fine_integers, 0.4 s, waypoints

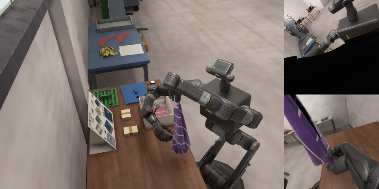R 395 -85 190, -58 57 -58, 70 71 0, 25, tips 15 27 125, 21 66 125, 4 67 125, -13 67 122, -28 69 109. L 378 -43 484, 0 0 -100, 79 61 0, 0, tips 11 -44 124, 21 -47 125, 4 -49 126, -13 -47 122, -28 -49 109. Base. Camera 1168 802 1356, -45 -68 -58, -80 59 -7
39528,-8493,19030,-8402,-20555,-4341,2451,1493,2678,12481,2108,6601,12508,391,6657,12525,-1283,6744,12174,-2768,6930,10902,37790,-4340,48366,13932,28157,10,0,1148,-4449,12356,2146,-4690,12451,386,-4928,12646,-1279,-4721,12190,-2754,-4873,10937,0,0,0

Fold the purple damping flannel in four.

40354,-9076,18915,-8404,-20556,-4341,2933,1493,2278,12381,2108,7001,12509,391,7058,12525,-1283,7144,12174,-2767,7330,10902,38057,-3680,47889,13914,28165,6,0,1738,-6338,11554,1988,-3764,12021,460,-4138,12272,-1276,-4744,12192,-2751,-4956,10929,-5,-11,2
